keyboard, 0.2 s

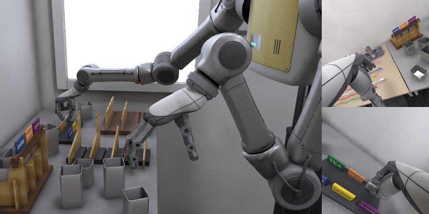R -395 519 1359, 0 100 0, -100 0 -2, 1, tips 17 42 134, 26 59 135, 7 59 135, -11 43 68. L 16 299 598, 0 100 0, 97 0 23, 104, tips 9 10 133, 25 -112 135, 6 -113 135, -11 -113 131. Base. Camera 560, 1 31 95, 100 -4 0

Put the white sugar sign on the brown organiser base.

R> r3 x1 thumb 0 1 1 index 0 -1 0 middle 0 -1 0 ring 0 0 -3
